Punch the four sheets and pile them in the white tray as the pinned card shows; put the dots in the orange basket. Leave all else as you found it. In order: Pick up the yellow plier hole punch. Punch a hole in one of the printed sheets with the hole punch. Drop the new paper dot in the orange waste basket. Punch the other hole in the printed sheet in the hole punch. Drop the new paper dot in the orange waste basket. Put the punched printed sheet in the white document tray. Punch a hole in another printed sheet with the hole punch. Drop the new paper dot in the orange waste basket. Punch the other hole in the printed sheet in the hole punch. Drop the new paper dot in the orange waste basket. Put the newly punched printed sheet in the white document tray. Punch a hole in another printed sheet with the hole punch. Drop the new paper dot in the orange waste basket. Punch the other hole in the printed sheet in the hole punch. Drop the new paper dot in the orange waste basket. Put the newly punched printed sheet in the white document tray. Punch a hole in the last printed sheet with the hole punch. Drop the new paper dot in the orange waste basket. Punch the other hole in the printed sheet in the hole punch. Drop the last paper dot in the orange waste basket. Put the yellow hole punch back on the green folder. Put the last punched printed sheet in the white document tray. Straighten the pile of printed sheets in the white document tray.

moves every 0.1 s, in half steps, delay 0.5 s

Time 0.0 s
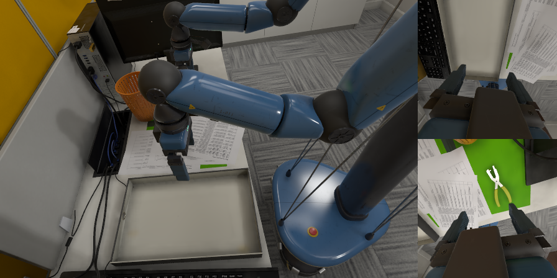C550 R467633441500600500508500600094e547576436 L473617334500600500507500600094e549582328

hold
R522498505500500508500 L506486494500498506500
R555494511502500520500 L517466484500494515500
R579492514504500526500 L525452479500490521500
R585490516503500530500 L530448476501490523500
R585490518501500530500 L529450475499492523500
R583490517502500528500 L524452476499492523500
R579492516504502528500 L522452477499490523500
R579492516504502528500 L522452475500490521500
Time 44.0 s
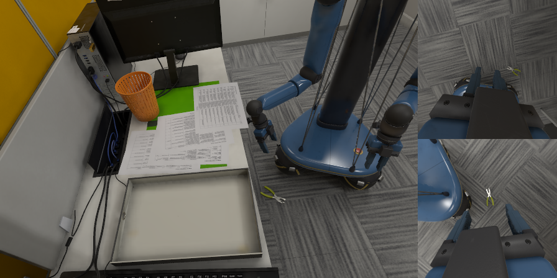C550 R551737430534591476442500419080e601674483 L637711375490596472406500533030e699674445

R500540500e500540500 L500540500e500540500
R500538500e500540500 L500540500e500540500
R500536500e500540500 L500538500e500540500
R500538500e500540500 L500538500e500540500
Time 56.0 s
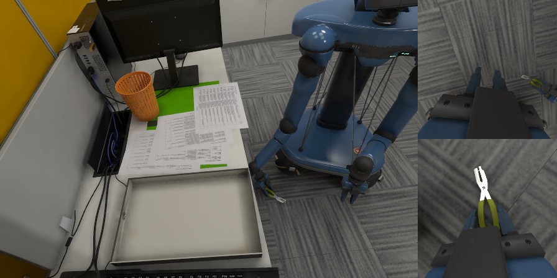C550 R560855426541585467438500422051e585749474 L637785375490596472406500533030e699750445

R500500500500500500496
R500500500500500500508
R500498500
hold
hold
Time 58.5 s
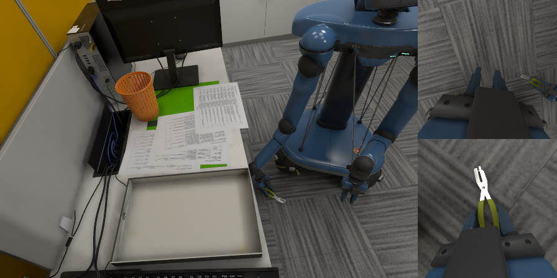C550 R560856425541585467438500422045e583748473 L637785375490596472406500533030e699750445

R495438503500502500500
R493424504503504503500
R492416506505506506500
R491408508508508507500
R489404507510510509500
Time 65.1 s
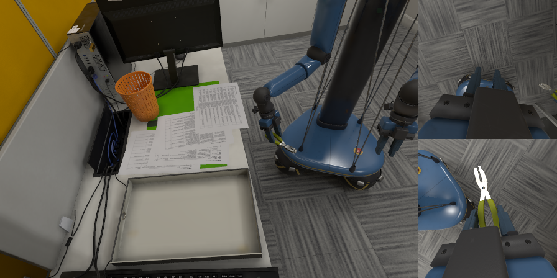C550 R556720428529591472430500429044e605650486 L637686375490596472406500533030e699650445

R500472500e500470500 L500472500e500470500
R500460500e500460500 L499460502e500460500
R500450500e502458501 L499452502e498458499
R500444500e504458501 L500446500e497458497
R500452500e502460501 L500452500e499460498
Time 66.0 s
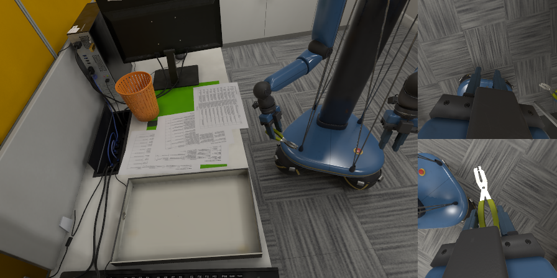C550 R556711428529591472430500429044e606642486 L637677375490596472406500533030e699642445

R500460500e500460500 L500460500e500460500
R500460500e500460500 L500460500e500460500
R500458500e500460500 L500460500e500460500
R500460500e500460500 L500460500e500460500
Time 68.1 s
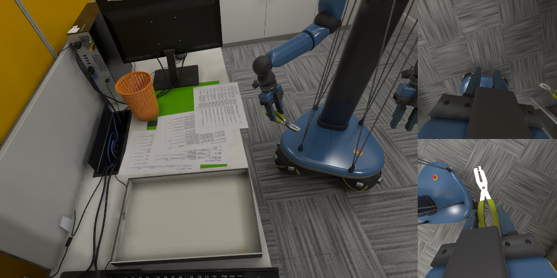C550 R554685431528591470427500432044e606615487 L633651374489596473407500537030e698615442

B514505437
B515506433
B516506429
B517506425
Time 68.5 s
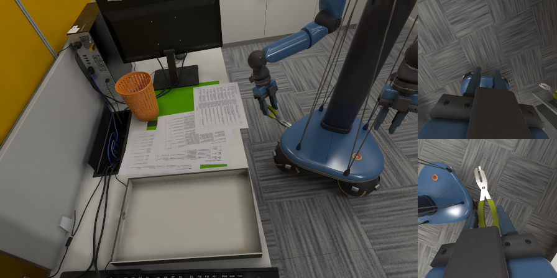C550 R548685440524591467419500442044e607615489 L619651374486596474413500549030e693615433

B518505422
B518506420
B518506420
B518506419
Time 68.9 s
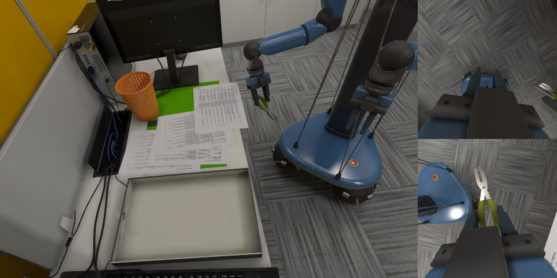C550 R541685456517591463409500459044e608615491 L598651376481596478424500566030e682615421

B519506418
B518507419
B518506421
B518506423
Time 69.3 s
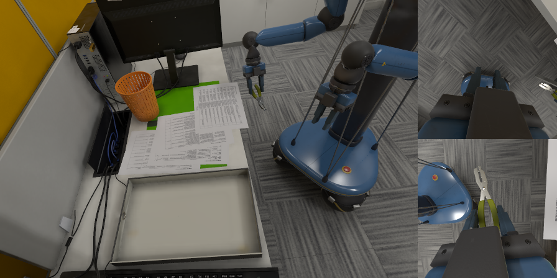C550 R538685476507591460402500483044e611615494 L573651385476596483443500582030e666615408

B517506425
B516506429
B515505433
B514505437
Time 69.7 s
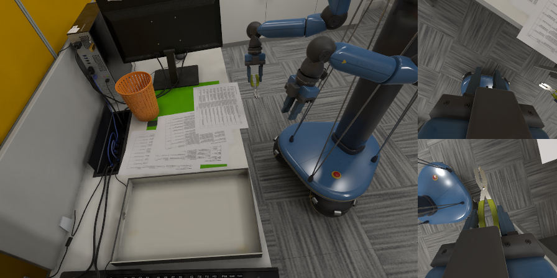C550 R539685497497591460400500508044e615615496 L551651400473596490465500594030e647615399

B513505442
B512504448
B510504454
B508503461
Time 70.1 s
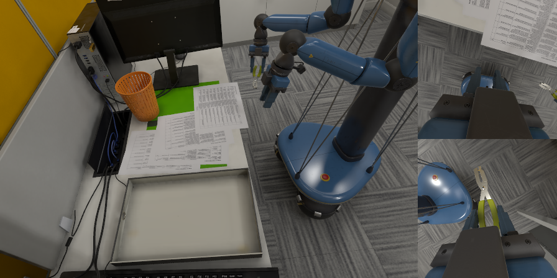C550 R545685515488591461405500530044e619615498 L535651419471596496487500599030e627615396

B507503467
B506502474
B504502481
B502501489
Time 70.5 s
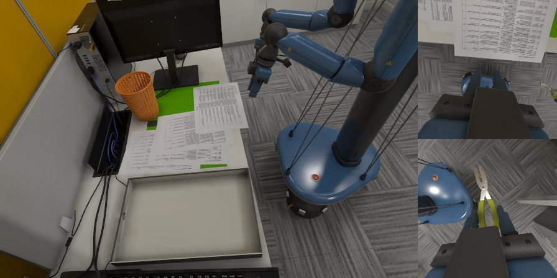C550 R552685528481591464411500546044e622615498 L525651435471596501504500600030e612615396

hold
hold
R499496496496502499500 L501494496
R492486479481510492500 L496468474501500502500
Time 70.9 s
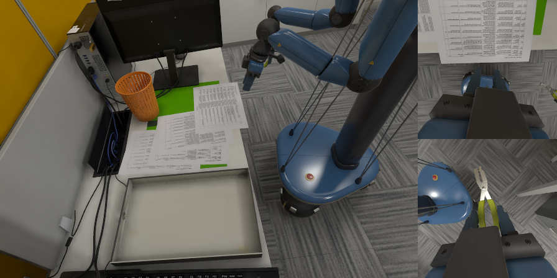C550 R557685535478591466416500554044e624615498 L521651444471596504514500599030e603615398

R483474459467520486500 L488440450501498504500
R477468451460522481500 L485428441500498506500
R478466449458524481500 L486432443500498506500
R477464451457524483500 L492460464501498504500
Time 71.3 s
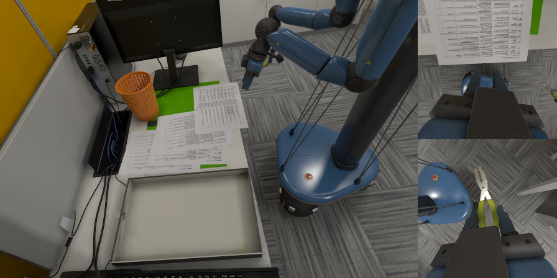C550 R558685535478591466417501556044e624615498 L521651445471596504515500599030e601615398

R477466451457524483500
R475464453457524483500
R477464453457524483500
R477464453457524483500
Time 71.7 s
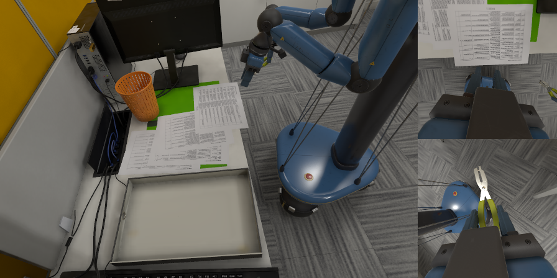C550 R554679526482583447427525564044e621615501 L519638435467594505514500599030e602615397

R474464454457524483500
R474464454458524481500
R474464454458524481500
R474464456457524483500
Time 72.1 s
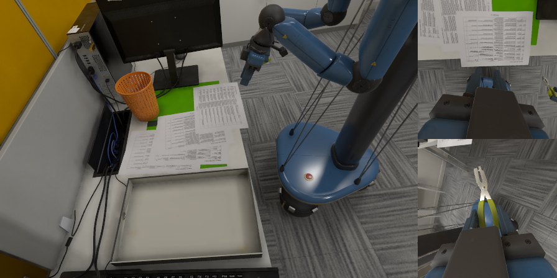C550 R549672515481565427445555563044e618615505 L518635432466594505513500599030e602615397

R474464456457524483500
R473462458459524483500
R473462458459524483500
R465464456457526483500
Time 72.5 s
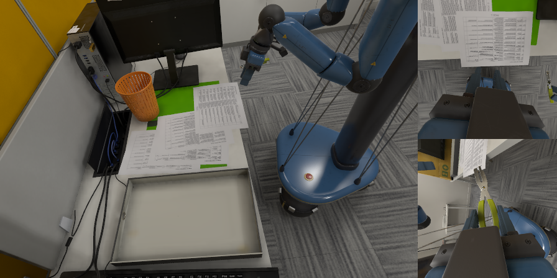C550 R543663504473540412469583547044e617615505 L518635432466594505513500599030e602615397

R452468452461526484500
R432478448472524489500 L500498500
R416490445485520493500
R408498447492516498500
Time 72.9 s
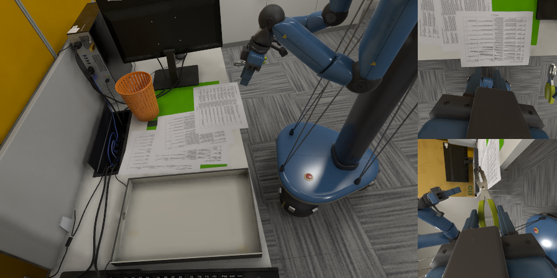C550 R537655494460516410488597522044e620615503 L518635432466594505513500599030e602615397

R405502450498516499500 L500500500
R405504450502514501500
R405502448504514501500
R405502448502514501500
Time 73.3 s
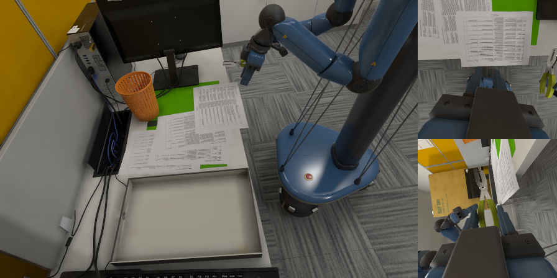C550 R523650482446501416500600501044e621615503 L518635432466594505513500599030e602615397

R412502452502512501500
R446502471504508501500
hold
R500500500
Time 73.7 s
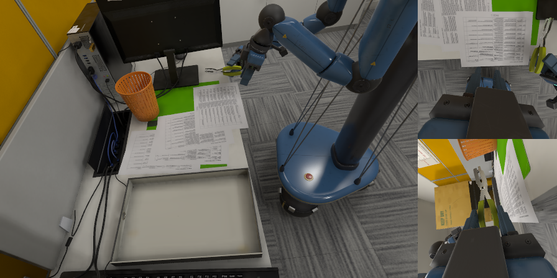C550 R505650472438500421500600499044e613615505 L518635432466594505513500599030e602615397

hold
R500498500
hold
hold
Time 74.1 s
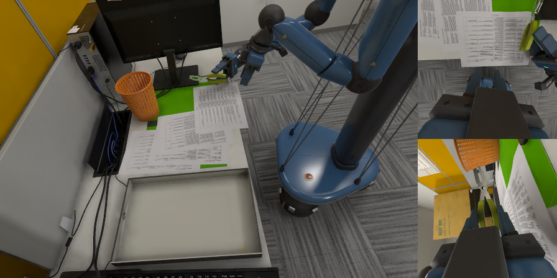C550 R490651463432501426501600500044e601614504 L518635432466594505513500599030e602615397

L499500502
L499500502
hold
hold
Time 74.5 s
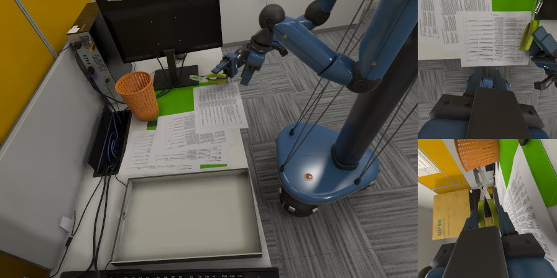C550 R490651464432501426500600501044e601614504 L518635432466594505513500599030e602615397

R500500500500500500514
hold
hold
hold
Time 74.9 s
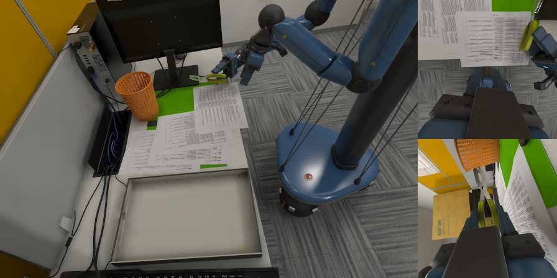C550 R490651464432501426500600501044e601614504 L518635432466594505513500599030e602615397

hold
hold
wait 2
R532500506500496500500
R562500509500492500500
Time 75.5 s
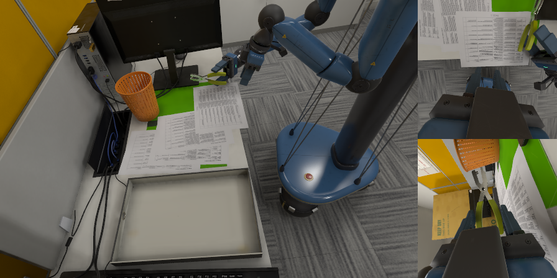C550 R490651464432501426500600501059e601614504 L518635432466594505513500599030e602615397

R574500510498490499500
R575498508498490501500
R573500508499490502500
R570502509500488500500
R570502509500488500500
R572502510500490500500
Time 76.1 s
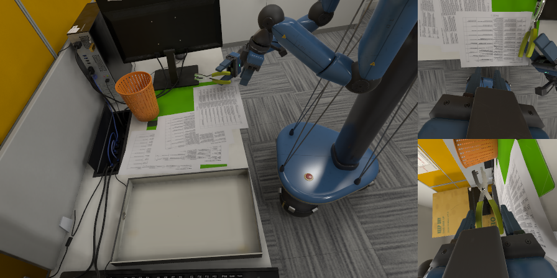C550 R499651465435501424501600501059e610615504 L518635432466594505513500599030e602615397

R572500510500490500500
R572500510500490500500
R573502508498490499500
R571504507498488499500
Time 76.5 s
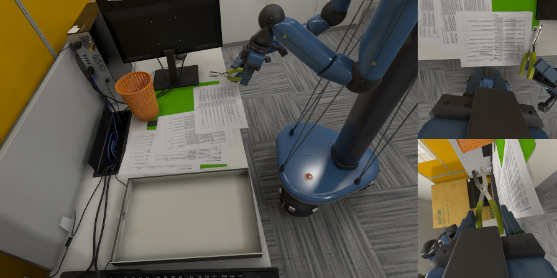C550 R513651467441501419500600501059e619615504 L518635432466594505513500599030e602615397

R568510504499488502500
R565520501499488502500
R552534493500486500500
R538546485500484500500
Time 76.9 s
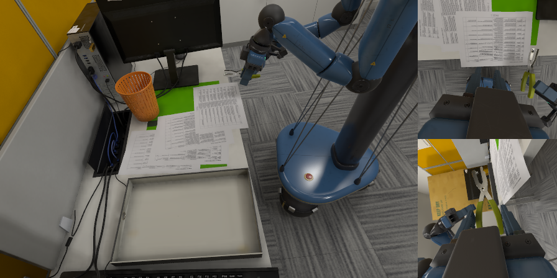C550 R529652470447501415501600501059e629615501 L518635432466594505513500599030e602615397

R524554478500486500500
R512556474500488500500 L499502502
R506550468500488500500 L505514512499500498500
R504540459500488500500 L510528522
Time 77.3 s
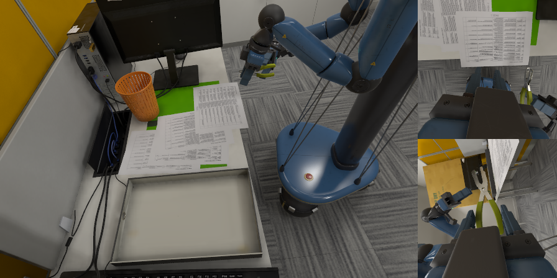C550 R546655471456501410500600501059e635614497 L518635432466594505513500599030e602615397

R502526453501488498500 L513534527501500498500
R499516448501490498500 L515536527501500496500
R496508446500492500500 L515536527499500496500
R496502446502492501500 L513534527
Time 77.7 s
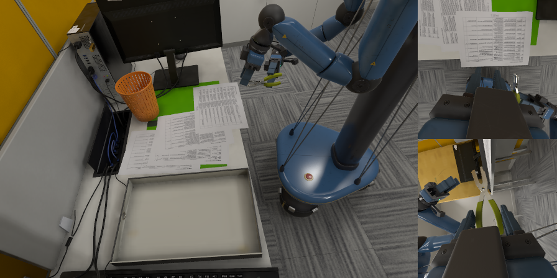C550 R551666467464500407500600500059e629615500 L518635432466594505513500599030e602615397

R496500446502492501500 L511534526501500496500
R496500451500494500500 L511532526501500496500
R497500470500496500500 L507518517
hold
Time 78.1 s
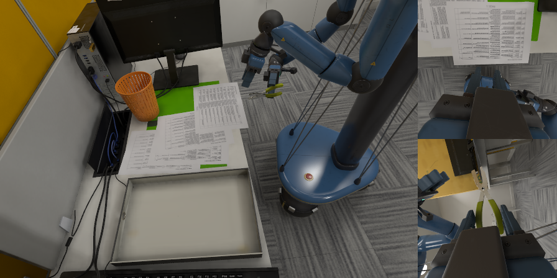C550 R551673455473500404501600500059e622615503 L521643438469595504513500599030e603615397

R500498500
L501500498
R496500501
R478500504498500499500
